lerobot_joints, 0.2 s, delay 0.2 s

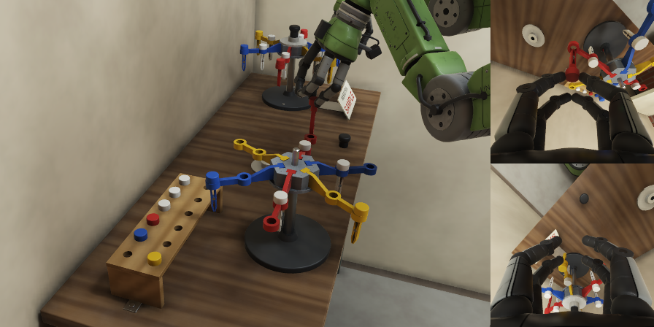R joints 40 -21 78 54 121 147 33, 387 -455 235, 0 0 -100, 67 75 0, 29, tips 18 -23 146, 18 23 146, -18 23 146, -18 -23 147. L joints -54 -3 44 82 82 159 89, 413 -79 259, 37 20 -91, -49 87 0, 18, tips 19 16 147, 18 -17 147, -18 -8 144, -18 7 144. Torso joints 816. Base. Camera 273 814 647, 24 -82 -52, -95 -30 3
{"right_j1.pos": 40.0, "right_j2.pos": -20.6, "right_j3.pos": 78.4, "right_j4.pos": 54.4, "right_j5.pos": 120.7, "right_j6.pos": 146.9, "right_j7.pos": 32.5, "right_grip.pos": 23, "right_thumb_x.pos": 18.3, "right_thumb_y.pos": -22.6, "right_thumb_z.pos": 146.3, "right_index_x.pos": 18.4, "right_index_y.pos": 22.8, "right_index_z.pos": 146.2, "right_middle_x.pos": -18.4, "right_middle_y.pos": 22.8, "right_middle_z.pos": 146.4, "right_ring_x.pos": -18.4, "right_ring_y.pos": -23.0, "right_ring_z.pos": 146.6, "left_j1.pos": -53.7, "left_j2.pos": -2.8, "left_j3.pos": 44.1, "left_j4.pos": 81.8, "left_j5.pos": 82.5, "left_j6.pos": 159.1, "left_j7.pos": 89.0, "left_grip.pos": 14, "left_thumb_x.pos": 18.7, "left_thumb_y.pos": 16.5, "left_thumb_z.pos": 146.6, "left_index_x.pos": 18.4, "left_index_y.pos": -17.2, "left_index_z.pos": 146.9, "left_middle_x.pos": -18.4, "left_middle_y.pos": -8.3, "left_middle_z.pos": 144.1, "left_ring_x.pos": -18.4, "left_ring_y.pos": 6.5, "left_ring_z.pos": 143.9, "t1.pos": 815.9, "forward.pos": 0.0, "left.pos": 0.0, "turn_left.pos": 0.0}

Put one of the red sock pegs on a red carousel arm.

{"right_j1.pos": 40.0, "right_j2.pos": -20.5, "right_j3.pos": 78.3, "right_j4.pos": 54.4, "right_j5.pos": 120.8, "right_j6.pos": 146.8, "right_j7.pos": 32.5, "right_grip.pos": 23, "right_thumb_x.pos": 18.3, "right_thumb_y.pos": -22.9, "right_thumb_z.pos": 146.2, "right_index_x.pos": 18.4, "right_index_y.pos": 23.2, "right_index_z.pos": 146.2, "right_middle_x.pos": -18.4, "right_middle_y.pos": 22.4, "right_middle_z.pos": 146.4, "right_ring_x.pos": -18.4, "right_ring_y.pos": -23.1, "right_ring_z.pos": 146.5, "left_j1.pos": -54.5, "left_j2.pos": -2.1, "left_j3.pos": 42.7, "left_j4.pos": 81.5, "left_j5.pos": 82.5, "left_j6.pos": 157.7, "left_j7.pos": 89.4, "left_grip.pos": 2, "left_thumb_x.pos": 18.7, "left_thumb_y.pos": 9.8, "left_thumb_z.pos": 144.3, "left_index_x.pos": 18.4, "left_index_y.pos": -6.8, "left_index_z.pos": 143.6, "left_middle_x.pos": -18.4, "left_middle_y.pos": -7.6, "left_middle_z.pos": 143.9, "left_ring_x.pos": -18.4, "left_ring_y.pos": 6.0, "left_ring_z.pos": 143.8, "t1.pos": 815.9, "forward.pos": 0.1, "left.pos": -0.1, "turn_left.pos": 0.0}
